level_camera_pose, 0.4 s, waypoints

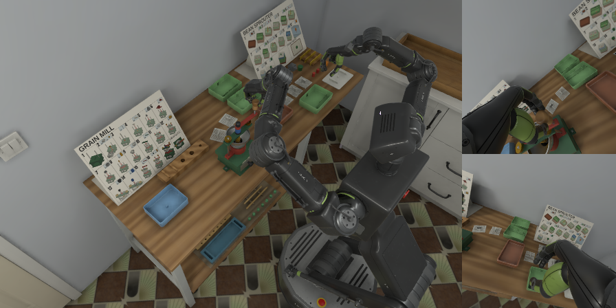R 392 969 1122, -20 97 -16, -61 1 80, 26, tips 15 26 124, 24 67 125, 6 67 125, -10 40 66, -22 39 60. L 85 999 978, -4 100 -4, 74 1 -67, 22, tips 15 -27 124, 24 -64 125, 6 -63 125, -10 -43 56, -22 -42 51. Base. Camera 1287, -1 81 59, 100 1 0
R598742530480597484439501580026t500500500i500500500m500500500r500500500l500500500 L521750495496600496574501433022t500500500i500500500m500500500r500500500l500500500 B500500500

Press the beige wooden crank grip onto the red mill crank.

Rt500499500 L521751494496600497574501433007t502481494i499510497m500508497
